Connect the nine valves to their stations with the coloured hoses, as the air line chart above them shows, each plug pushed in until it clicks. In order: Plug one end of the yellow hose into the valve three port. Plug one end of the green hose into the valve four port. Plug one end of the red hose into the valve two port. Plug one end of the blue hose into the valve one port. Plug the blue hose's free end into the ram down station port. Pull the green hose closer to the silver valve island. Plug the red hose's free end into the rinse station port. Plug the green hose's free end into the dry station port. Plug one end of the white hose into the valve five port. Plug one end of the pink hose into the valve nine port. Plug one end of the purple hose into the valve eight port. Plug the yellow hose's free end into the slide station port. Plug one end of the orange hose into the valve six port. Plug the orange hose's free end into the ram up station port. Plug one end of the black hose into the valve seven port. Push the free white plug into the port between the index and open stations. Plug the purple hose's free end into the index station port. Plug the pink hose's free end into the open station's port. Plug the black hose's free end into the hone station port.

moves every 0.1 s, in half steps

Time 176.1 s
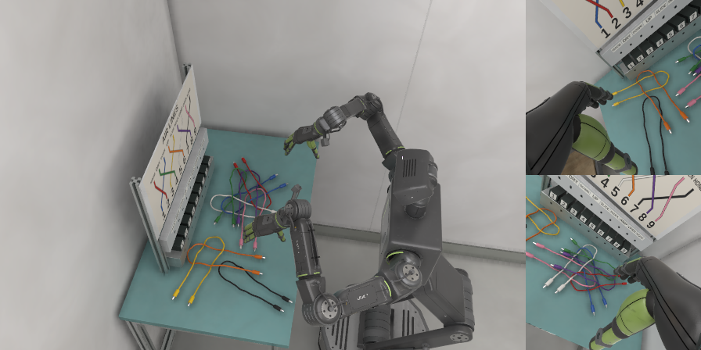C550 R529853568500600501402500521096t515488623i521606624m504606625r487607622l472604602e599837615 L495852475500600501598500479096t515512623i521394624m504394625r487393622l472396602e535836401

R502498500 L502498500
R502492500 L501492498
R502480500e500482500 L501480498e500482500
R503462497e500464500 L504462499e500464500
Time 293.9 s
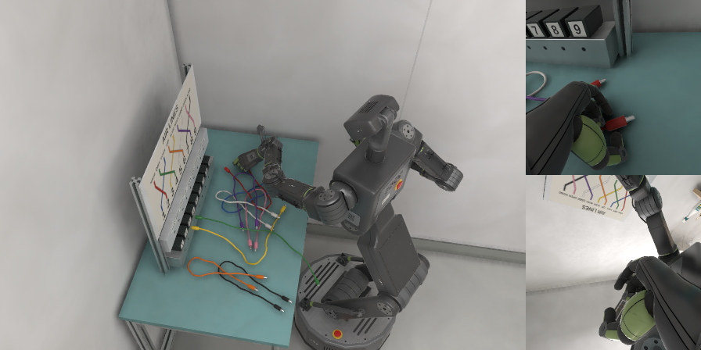C550 R593859607480402502415516449017t517524607i517569608m506544574r490540566l479539559e680892566 L470938633481589541591500541017t517475606i517431608m506457574r490460566l479461559e505875549

hold
hold
L500500497t500495500i500505500
hold
L500502497i500505500
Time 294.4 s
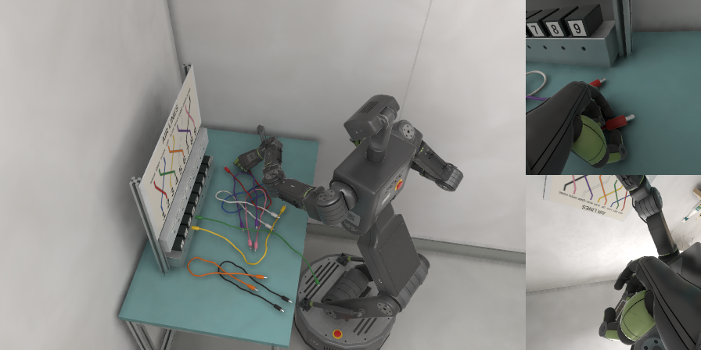C550 R593859607480402502415516449017t517524607i517569608m506544574r490540566l479539559e680892566 L470938633481589541591500541011t517471606i517435608m506457574r490460566l479461559e505876549

Lt500498500i500505500
Li500505500
Lt500503500i501505500
Li501505500
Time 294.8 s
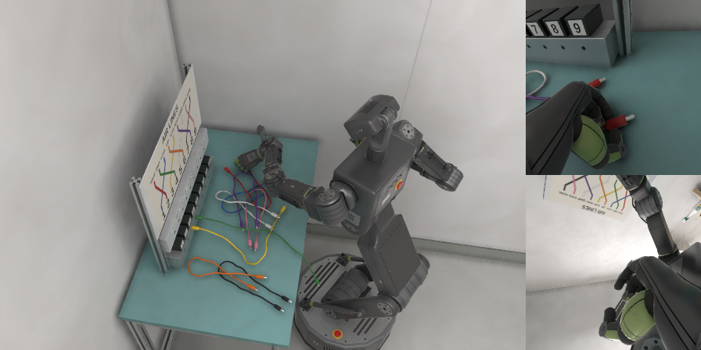C550 R593859607480402502415516449017t517524607i517569608m506544574r490540566l479539559e680892566 L470938633481589541591500541008t518471606i518440608m506457574r490460566l479461559e505876549

Li501505500
Li500505500
Lt499502501i500505500
Li500505500
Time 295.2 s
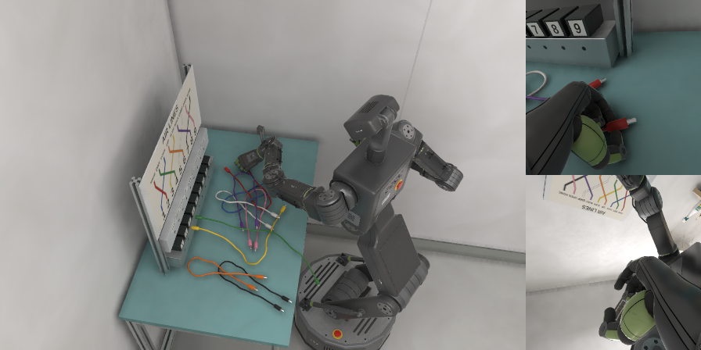C550 R593859607480402502415516449017t517524607i517569608m506544574r490540566l479539559e680892566 L470938633481589541591500541007t518473606i519445608m506457574r490460566l479461559e505876549

Lt501491498i502508495m500500499r500500499l500500499
L502494499t502480492i504516488m500500497r500500497l500500497
L500486500t503473486i505521481l501500497
L499472498t502477488i504519485m500500497r500500497
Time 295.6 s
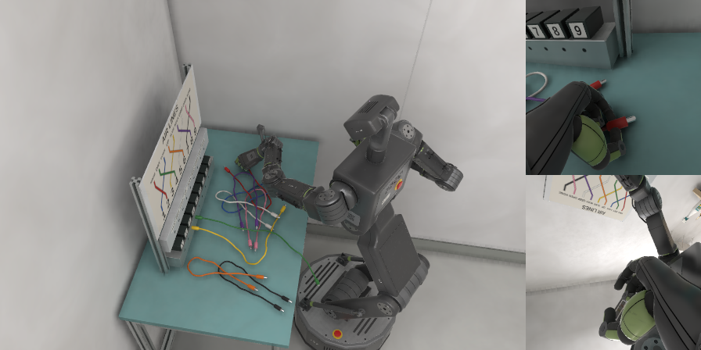C550 R593860607480402502415516449017t517524607i517569608m506544574r490540566l479539559e680892566 L470936633481589541591500541002t518468606i519445608m506457572r490460563l479461557e505875549

L500462497t502483490i504517488m500500497r500500497l501499497
L500454497t501488493i503514491m500500497
L499450498t501491494i503513492m500500497r500500497
L500454500t500491494m500500497r500500497l500500498
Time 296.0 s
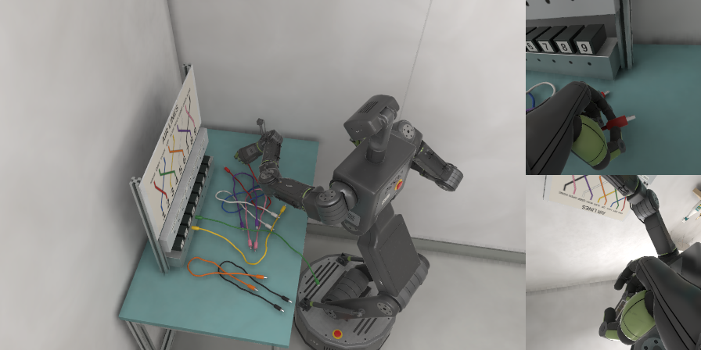C550 R593859607480402502415516449017t517524607i517569608m506544574r490540566l479539559e680892566 L470927633481589541591500541002t519467607i518444609m506456568r490460560l479460554e501872548

L499466498
L499478498i503514491m500500497r500499497l500500498
hold
hold
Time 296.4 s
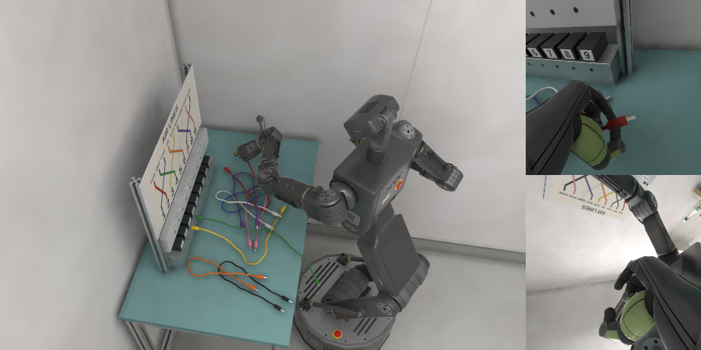C550 R593860607480402502415516449017t517524607i517569608m506544574r490540566l479539559e680892566 L470923633481589541591500541002t519467607i519444609m506456565r491459557l479460552e499870547

Lm500499498r499499499l500499499
hold
hold
Lr500498499l500499499
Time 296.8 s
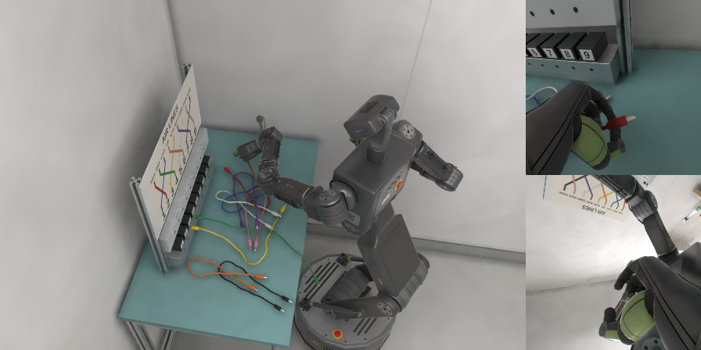C550 R593860607480402502415516449017t517524607i517569608m506544574r490540566l479539559e680892566 L470923633481589541591500541003t519467607i519444609m506455563r490459556l478459551e499870547

hold
hold
hold
hold
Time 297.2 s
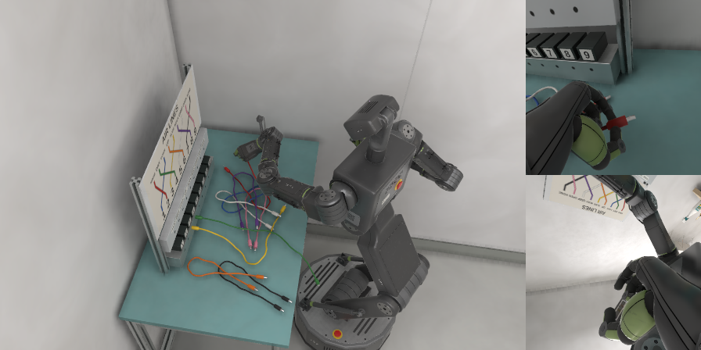C550 R593860607480402502415516449017t517524607i517569608m506544574r490540566l479539559e680892566 L470924633481589541591500541003t519467607i519444609m506455563r490457556l478458550e500871547

L505490493499500493500
L508478488498502486500e481484490
L510468484497504481500
L512464480498508476500
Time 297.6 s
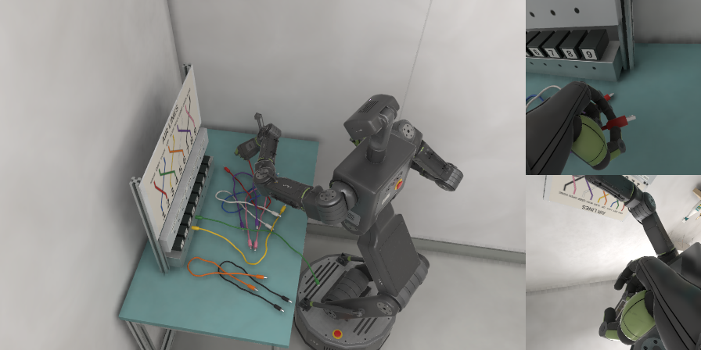C550 R593860607480402502415516449017t517524607i517569608m506544574r490540566l479539559e680892566 L473919631492591540592491539003t519467607i519444609m506455563r490457556l478458550e496868545

L517456477498512470500
L519448473498514467500t500490494i503516490
L522442471500518466500t500487492i504518487
L524436466501524465500t500485490i504520485
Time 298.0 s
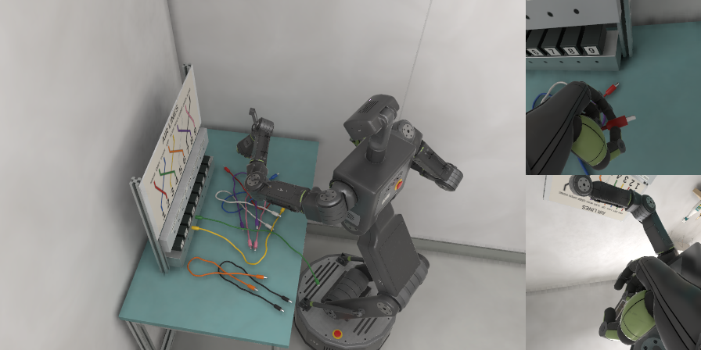C550 R593860607480402502415516449017t517524607i517569608m506544574r490540566l479539559e680892566 L478908625519590539591469528002t518467606i519444609m506455563r490457556l478458550e489865538

L526432462504528465500t501482489i505522483e463482453
L523430459508530467500t502480487i506524481e464484449
L521428456513530468500t502478485i506525479e468488446
L516428455514530470500
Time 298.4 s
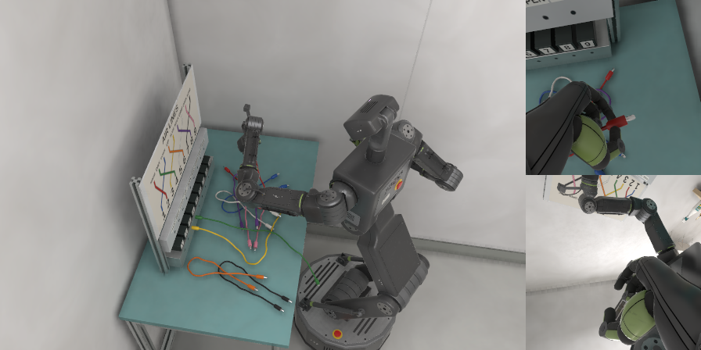C550 R593860607480402502415516449017t517524607i517569608m506544574r490540566l479539559e680892566 L484892616548579537584447505002t518467606i519444608m506455563r490457556l478458550e481862526

L512428453515530474500
L511426451517528477500
L510428450520528480500
L508428448521528482500
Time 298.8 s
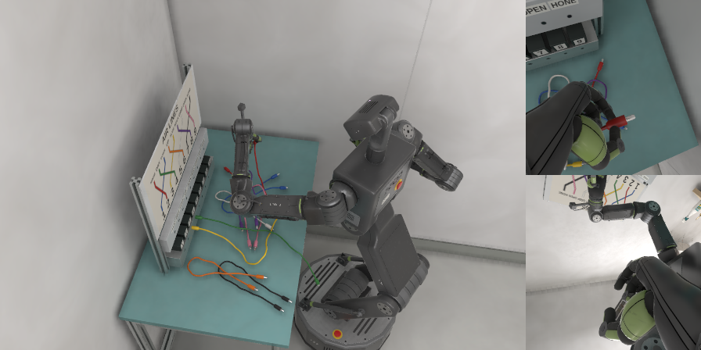C550 R593859606480402502415516449017t517524607i517569608m506544574r490540566l479539559e680892566 L487876606567565535574435480002t518466606i519444608m506455563r490457556l478458550e476861515

L508428448521526485500
L506428448522522486500
L503428448524522488500
L503430448525522492500
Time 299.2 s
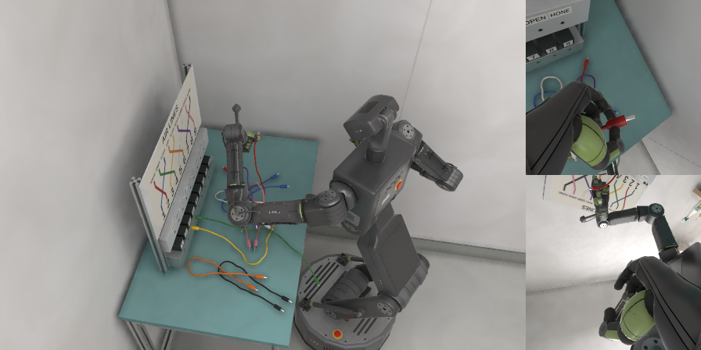C550 R593859606480402502415516449017t517524607i517569608m506544574r490540566l479539559e680892566 L489860594578553533562435456002t518466606i519444608m506455563r490457556l478458550e474861504

L501428449526520494500
L501428449526516494500
L501428452527514495500
L501426452529514497500
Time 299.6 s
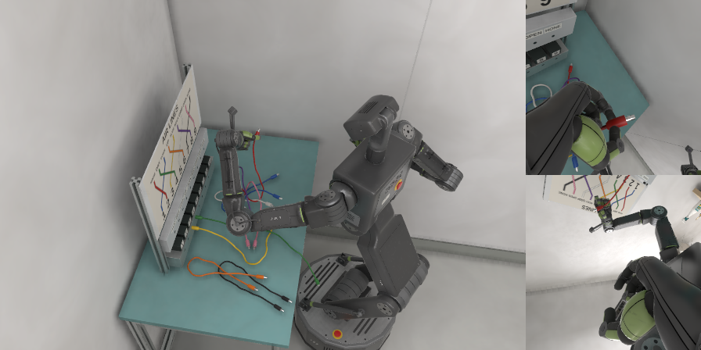C550 R593859606480402502415516449017t517524607i517569608m506544574r490540566l479539559e680892566 L489845583584543533554444437002t518466606i519444608m506455563r490457556l478458550e474861495

L498424454530512498500
L497424456531510500500
L497424456533508501500
L495422457533504501500
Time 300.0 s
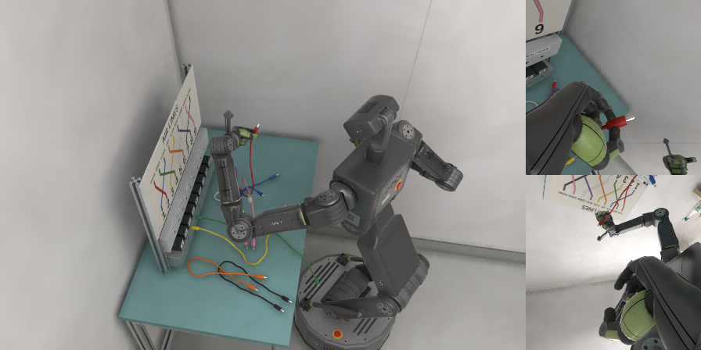C550 R593859606480402502415516449017t517524607i517569608m506544574r490540566l479539559e680892566 L488828573586535537549462422001t517466606i519444608m506455563r490457556l478458550e474861489

L493422461533502501500
L493422461533502501500
L493422464534502500500
L491420465536500499500
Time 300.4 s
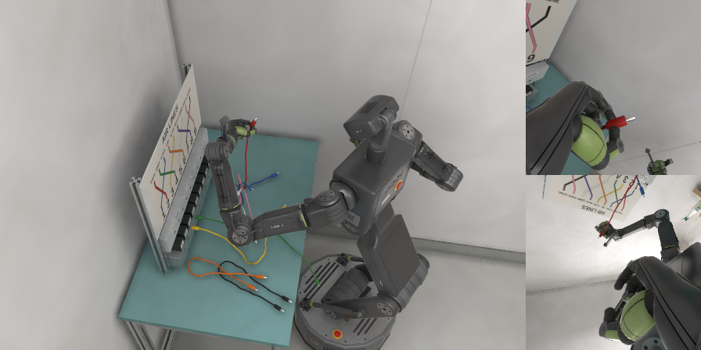C550 R593859606480402502415516449017t517524607i517569608m506544574r490540566l479539559e680892566 L486811565586525544549483414001t517466606i519444608m506455563r490457556l478458550e474860486

L490420467537498497500
L490420467537496497500
L490420467537496497500
L490420467539498496500
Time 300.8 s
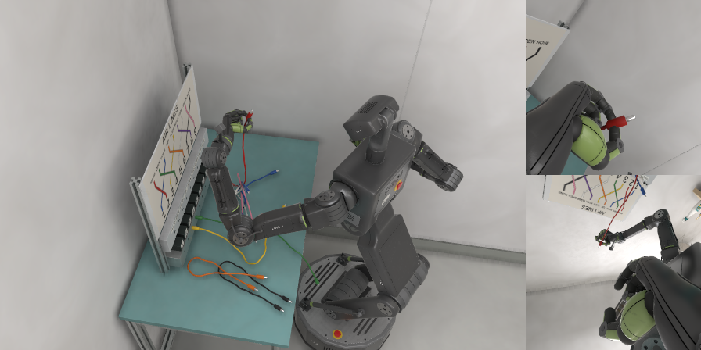C550 R593859606480402502415516449017t517524607i517569608m506544574r490540566l479539559e680892566 L484793558585510551551507414001t517466606i519444608m506455563r490457556l478458550e474860486

L490422469539498496500
L490426472537498495500
L492434472535498494500
L495442475529498494500
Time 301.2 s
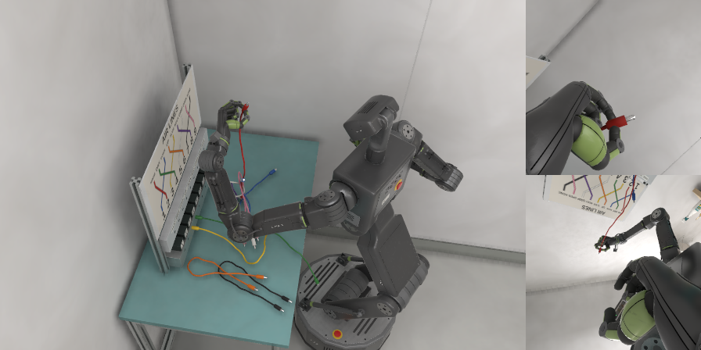C550 R593859606480402502415516449017t517524607i517569608m506544574r490540566l479539559e680892566 L481777551585492553553528420002t517466606i519444608m506455563r490457556l478458550e474861490

L496450480525500495500
L496456483522500495500
L495466488517500496500
L498476491513500497500
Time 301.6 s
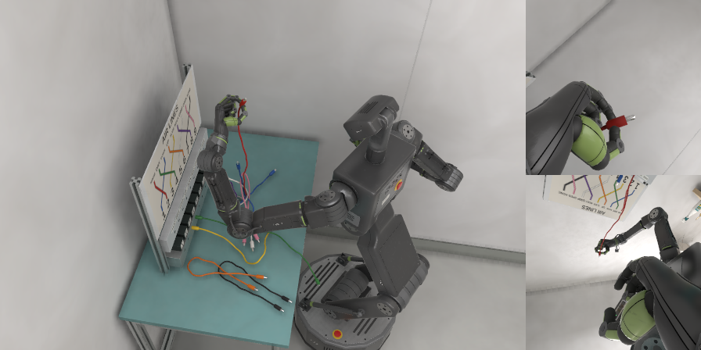C550 R593859606480402502415516449017t517524607i517569608m506544574r490540566l479539559e680892566 L480769547584482551554537424002t517466606i519444608m506455563r490457556l478458550e473860493

L500486494
L502494499
hold
hold
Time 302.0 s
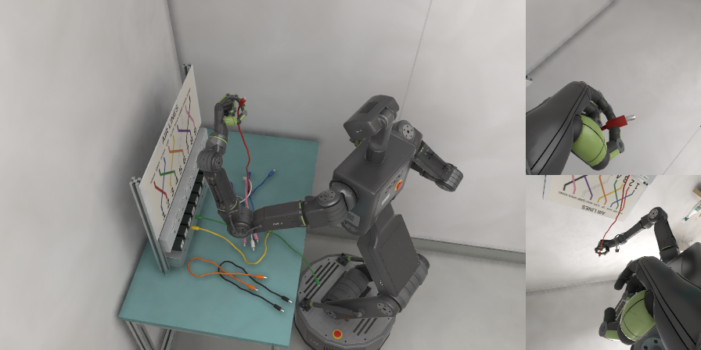C550 R593859606480402502415516449017t517524607i517569608m506544574r490540566l479539559e680892566 L480767547584480551554538425002t518466606i519444608m506455563r490457556l478458550e473860494

hold
hold
L503500503
L504500505
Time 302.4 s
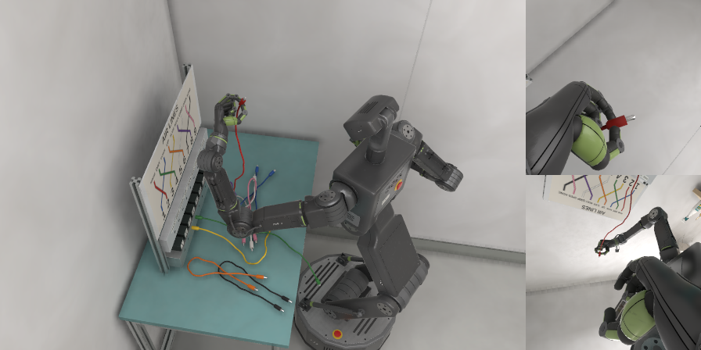C550 R593859606480402502415516449017t517524607i517569608m506544574r490540566l479539559e680892566 L480768547584481551554538425002t518466606i519444608m506455563r490457556l478458550e473860494

hold
hold
hold
hold
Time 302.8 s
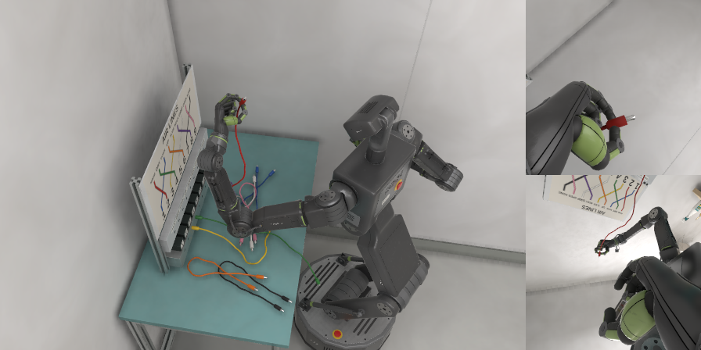C550 R593859606480402502415516449017t517524607i517569608m506544574r490540566l479539559e680892566 L480768547584481551554538425002t518466606i519444608m506455563r490457556l478458550e473860494

hold
hold
hold
hold
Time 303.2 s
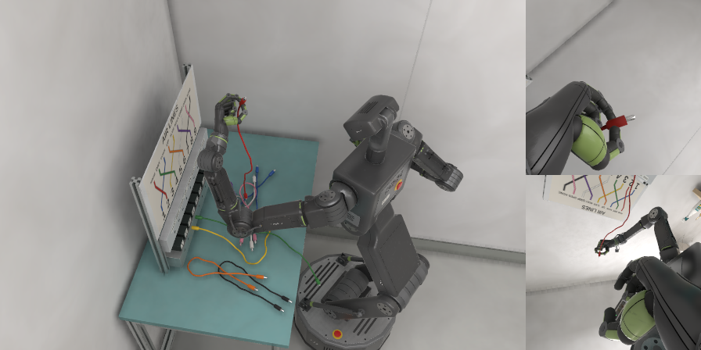C550 R593859606480402502415516449017t517524607i517569608m506544574r490540566l479539559e680892566 L480768547584481551554538425002t518466606i519444608m506455563r490457556l478458550e473860494

hold
hold
hold
hold
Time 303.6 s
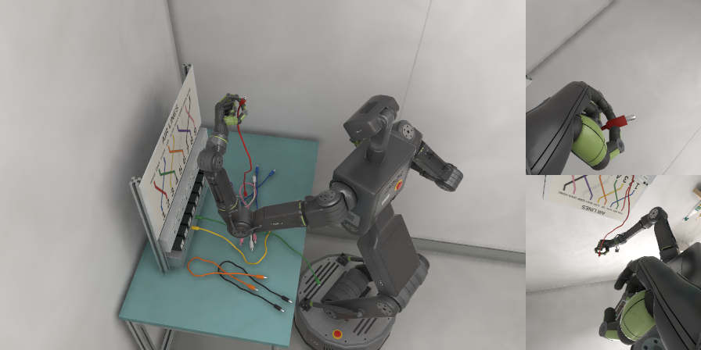C550 R593859606480402502415516449017t517524607i517569608m506544574r490540566l479539559e680892566 L480768547584481551554538425002t518466606i519444608m506455563r490457556l478458550e473860494

hold
hold
hold
hold
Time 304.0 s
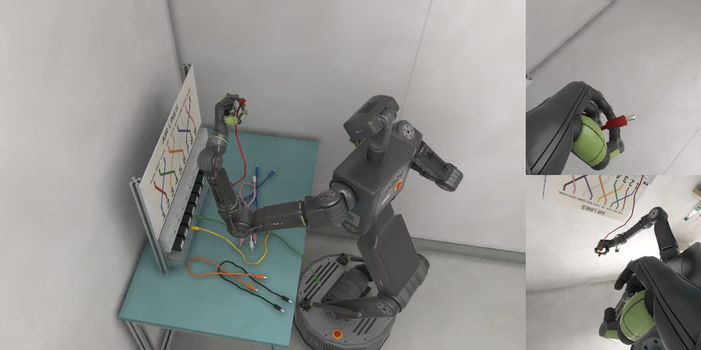C550 R593859606480402502415516449017t517524607i517569608m506544574r490540566l479539559e680892566 L480768547584481551554538425002t518466606i519444608m506455563r490457556l478458550e473860494

hold
hold
hold
hold
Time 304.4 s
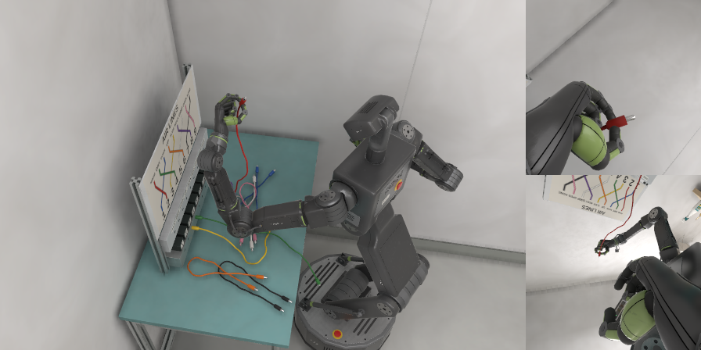C550 R593859606480402502415516449017t517524607i517569608m506544574r490540566l479539559e680892566 L480768547584481551554538425002t518466606i519444608m506455563r490457556l478458550e473860494

hold
Lt503479486i506526478
hold
hold
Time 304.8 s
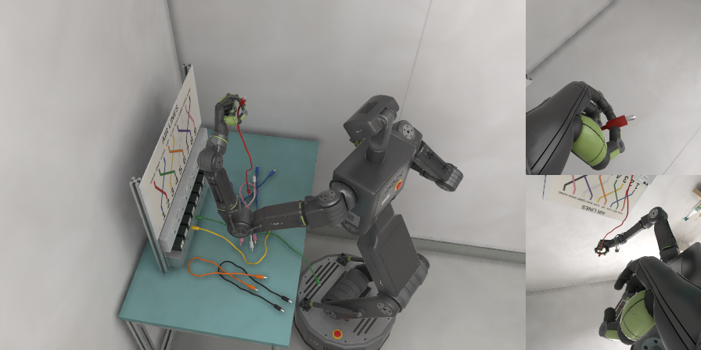C550 R593859606480402502415516449017t517524607i517569608m506544574r490540566l479539559e680892566 L480768547584481551554538425002t518466607i519444608m506455563r490457556l478458550e473860494

hold
hold
hold
hold
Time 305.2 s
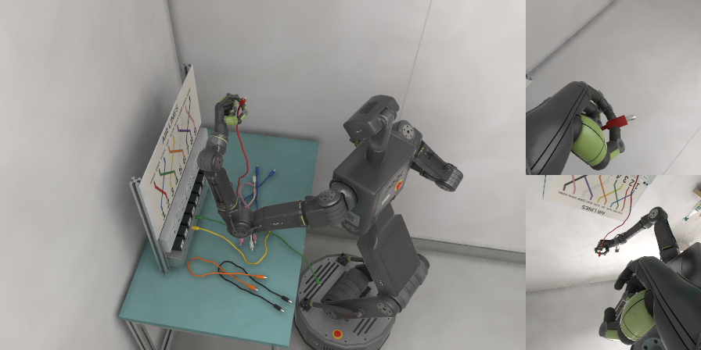C550 R593859606480402502415516449017t517524607i517569608m506544574r490540566l479539559e680892566 L480768547584481551554538425002t518466607i519444608m506455563r490457556l478458550e473860494

hold
hold
hold
hold
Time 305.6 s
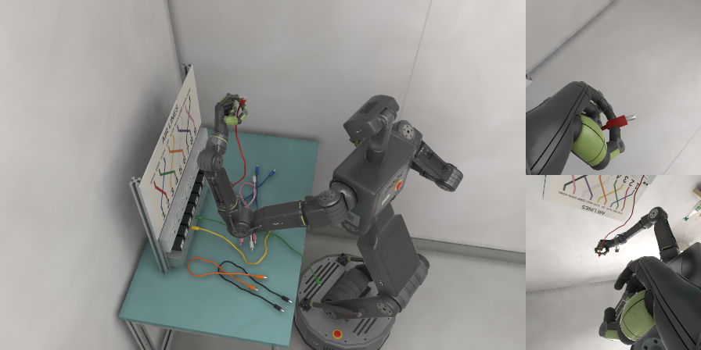C550 R593859606480402502415516449017t517524607i517569608m506544574r490540566l479539559e680892566 L480768547584481551554538425002t518466607i519444608m506455563r490457556l478458550e473860494

hold
hold
hold
hold
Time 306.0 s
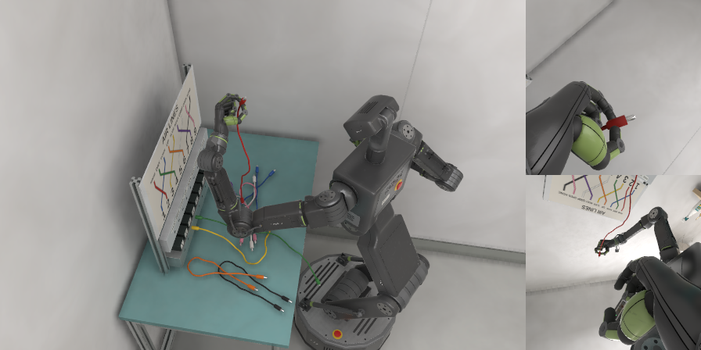C550 R593859606480402502415516449017t517524607i517569608m506544574r490540566l479539559e680892566 L480768547584481551554538425002t518466607i519444608m506455563r490457556l478458550e473860494

hold
hold
hold
hold
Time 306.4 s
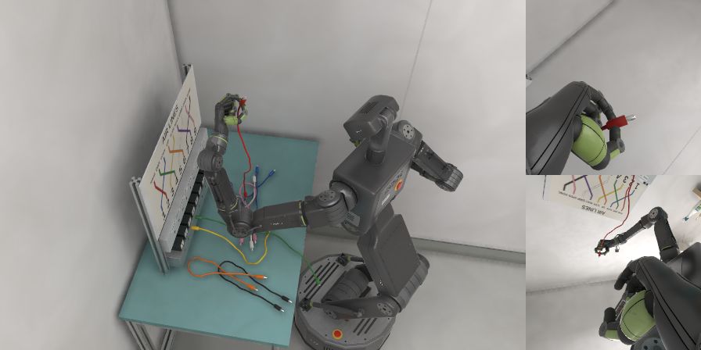C550 R593859606480402502415516449017t517524607i517569608m506544574r490540566l479539559e680892566 L480768547584481551554538425002t518466607i519444608m506455563r490457556l478458550e473860494

hold
hold
hold
hold
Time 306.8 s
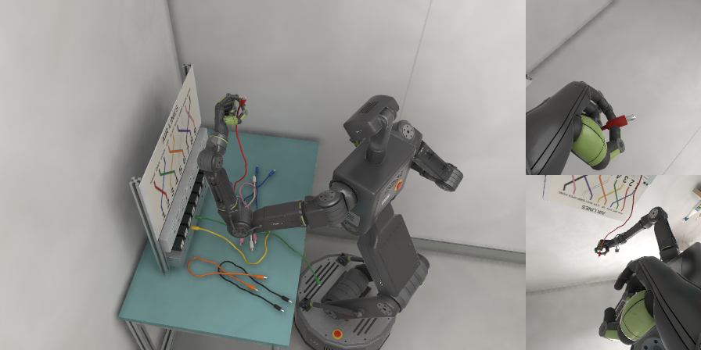C550 R593859606480402502415516449017t517524607i517569608m506544574r490540566l479539559e680892566 L480768547584481551554538425002t518466607i519444608m506455563r490457556l478458550e473860494

hold
hold
hold
hold
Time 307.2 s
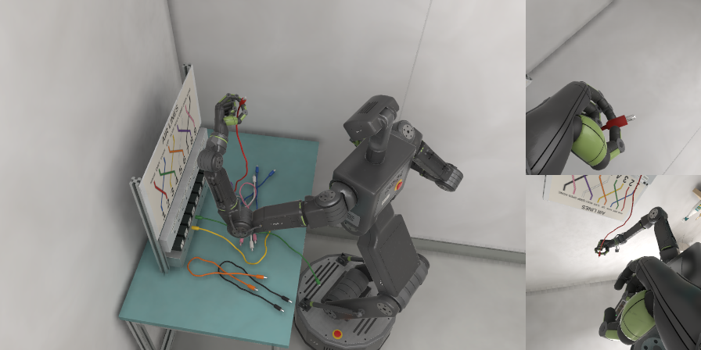C550 R593859606480402502415516449017t517524607i517569608m506544574r490540566l479539559e680892566 L480768547584481551554538425002t518466607i519444608m506455563r490457556l478458550e473860494

hold
hold
hold
hold
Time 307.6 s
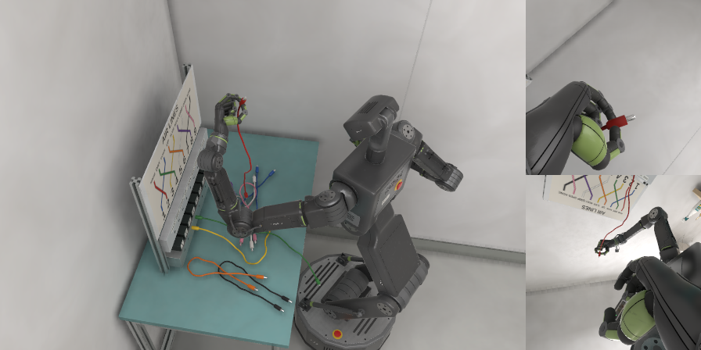C550 R593859606480402502415516449017t517524607i517569608m506544574r490540566l479539559e680892566 L480768547584481551554538425002t518466607i519444608m506455563r490457556l478458550e473860494

hold
hold
hold
hold
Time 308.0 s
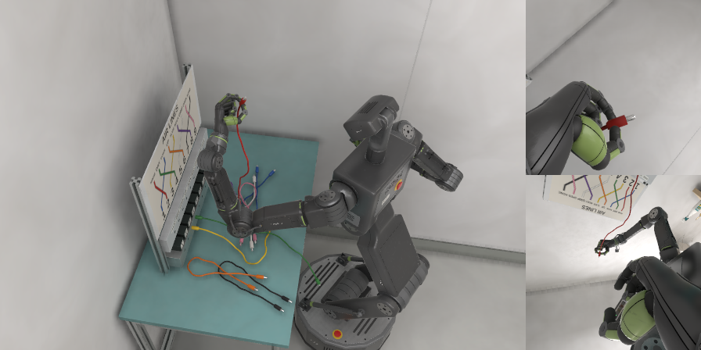C550 R593859606480402502415516449017t517524607i517569608m506544574r490540566l479539559e680892566 L480768547584481551554538425002t518466607i519444608m506455563r490457556l478458550e473860494

hold
L496498485506500498500
L488500471510500497500
L482502457513498494500
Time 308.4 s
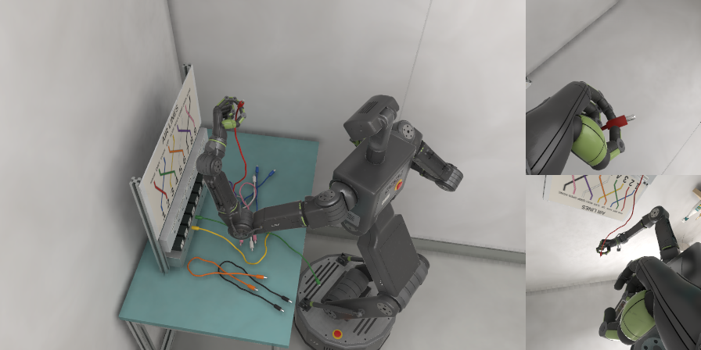C550 R593859606480402502415516449017t517524607i517569608m506544574r490540566l479539559e680892566 L478768543583476550555541427002t518466607i519444608m506455563r490457556l478458550e474862494

L476502447515498493500t502481488i506525479
L471502435519496492500t502485491i505522482m500499498r500499499
L465504425522492492500t501489494i504519486l500499499
L462506415523488491500t501492495i504516488
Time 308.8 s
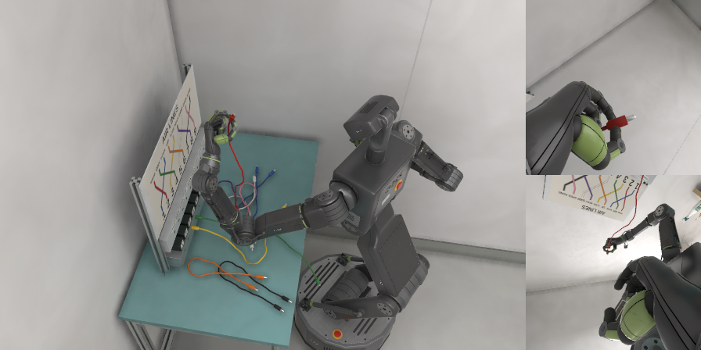C550 R593859606480402502415516449017t517524607i517569608m506544574r490540566l479539559e680892566 L470768528579464550562547437003t519467607i519444608m506454561r490456555l478458550e476868491

L458506404523484491500t500488493i504518486
L456510398521478490500t501485491i505520484m500500501l500501501
L455514397517472489500t501482489i505522482r500500501
L455518397514468488500t502480488i506524480
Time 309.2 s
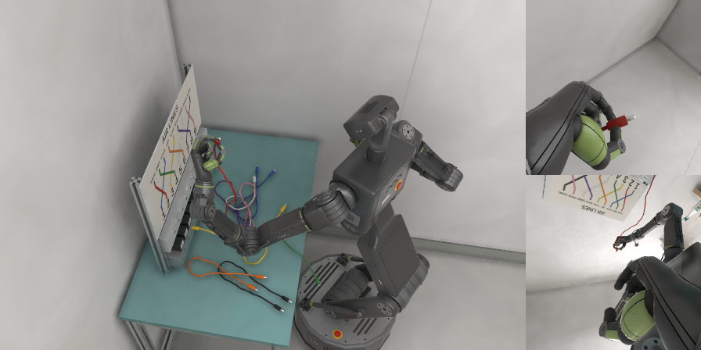C550 R593859606480402502415516449017t517524607i517569608m506544574r490540566l479539559e680892566 L460771506565450557576549456003t519467607i519444608m506454562r490456555l477458550e479875484

L456522398508466488500t502478486i506525478
L459530399504466486500l501500500
L464536402503468485500
L472548405502472480500
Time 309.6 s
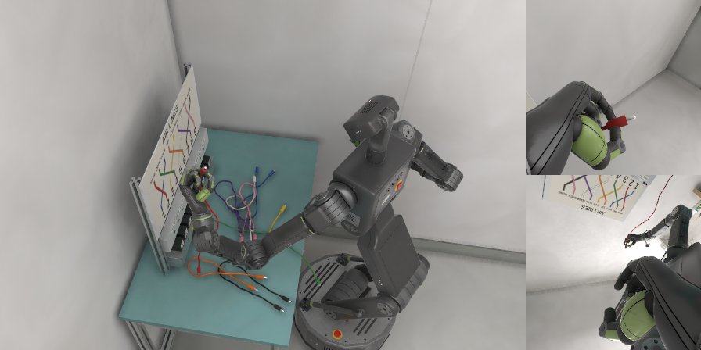C550 R593859606480402502415516449017t517524607i517569608m506544574r490540566l479539559e680892566 L450779484543441569589540479003t519467607i519444608m506454562r490456556l478458551e485880473

L484560414499478477500
L503576429495488475500
L524590448492498472500
L541594465488504471500
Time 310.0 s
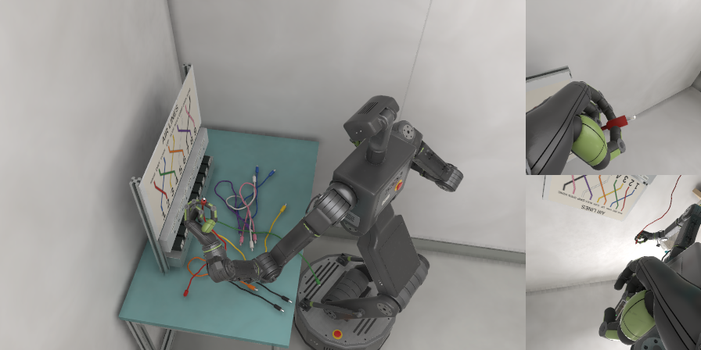C550 R593859606480402502415516449017t517524607i517569608m506544574r490540566l479539559e680892566 L451797469525438574597520485003t519467607i519444608m506454562r490456556l478458551e495889466

L554594477484508466500
L560590491476508463500
L559582502471508459500
L551578514467506458500
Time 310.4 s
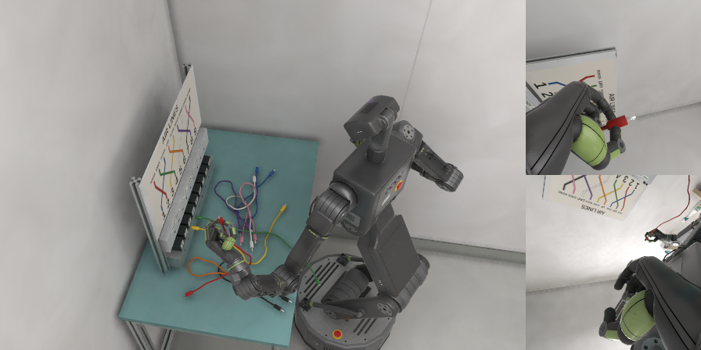C550 R593859606480402502415516449017t517524607i517569608m506544574r490540566l479539559e680892566 L463817467511446584597488480003t519467607i519444608m506454562r490456556l478458551e511899459

L542578522464504454500
L533576530463504453500
L525578536464502452500
L517580541464500452500
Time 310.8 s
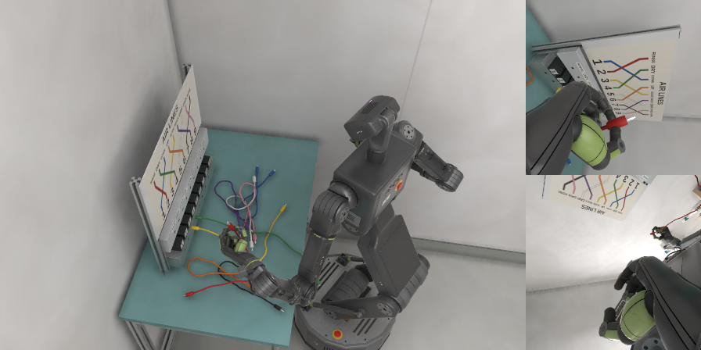C550 R593859606480402502415516449017t517524607i517569608m506544574r490540566l479539559e680892566 L469835474496469595585449487003t518467607i519444608m506454562r490456556l478458551e526901450

L511584543467498452500
L508588546471496454500
L505592549475494455500
L500596550477494457500
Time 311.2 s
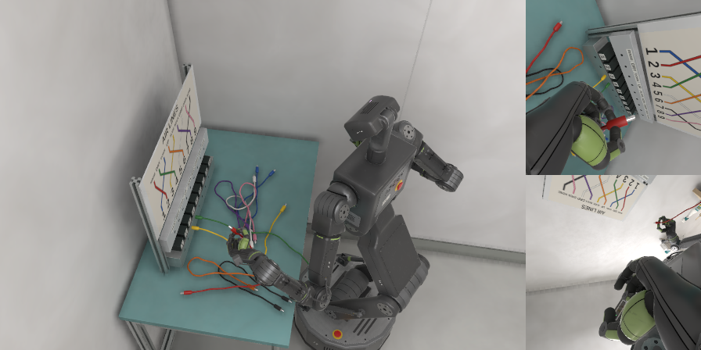C550 R593859606480402502415516449017t517524607i517569608m506544574r490540566l479539559e680892566 L470856484486492599562422503002t518467607i519444608m506454562r490456556l478458551e537901445

L496598551481494459500
L490598550480494462500
L483598551479496466500
L479596552476498468500
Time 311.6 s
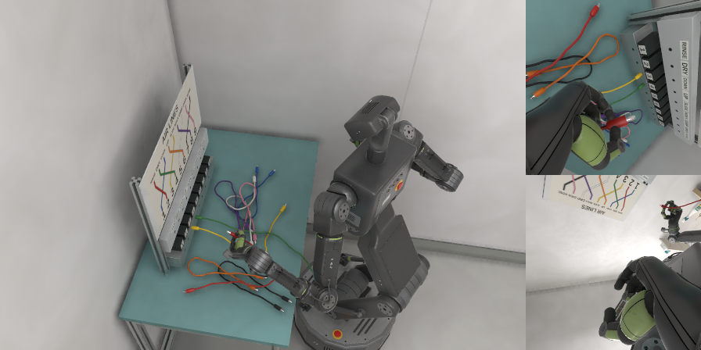C550 R593859606480402502415516449017t517524607i517569608m506544574r490540566l479539559e680892566 L467879494484511598538409517002t518467607i519444608m506454562r490456556l478458551e542900444

L472594550473498471500e474488491
L466594550471496475500
L462592548471496478500
L455590546470494483500
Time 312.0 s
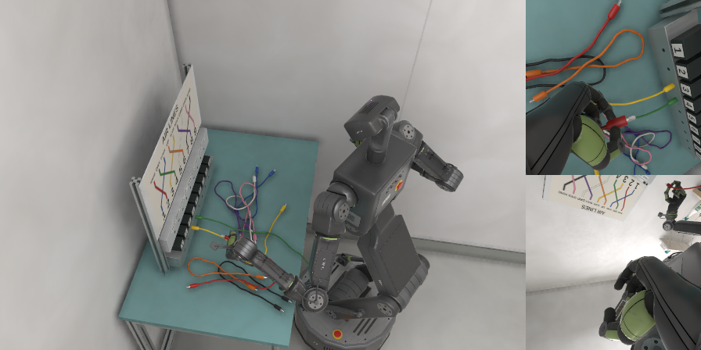C550 R593859606480402502415516449017t517524607i517569608m506544574r490540566l479539559e680892566 L460900505486534593521409536002t518467607i519444608m506454562r490456556l478458551e535898442

L447584542470492489500
L437574540471490496500
L431564540473488502500
L432554537480486504500
